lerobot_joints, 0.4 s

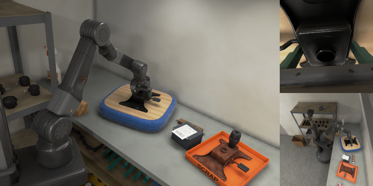R joints -29 43 77 5 40 -14, 627 250 1027, 27 21 -94, -63 78 0, 105. Torso joints 533. Base. Camera -21 -822 1711, 45 76 -47, 88 -46 9
{"j1.pos": -28.6, "j2.pos": 42.6, "j3.pos": 77.0, "j4.pos": 5.1, "j5.pos": 40.4, "j6.pos": -13.5, "grip.pos": 95, "t1.pos": 533.3, "forward.pos": 0.0, "left.pos": 0.0, "turn_left.pos": 0.0}

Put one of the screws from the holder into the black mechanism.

{"j1.pos": -28.5, "j2.pos": 41.3, "j3.pos": 77.3, "j4.pos": 5.0, "j5.pos": 41.4, "j6.pos": -13.5, "grip.pos": 95, "t1.pos": 533.2, "forward.pos": -0.1, "left.pos": 0.0, "turn_left.pos": 0.0}
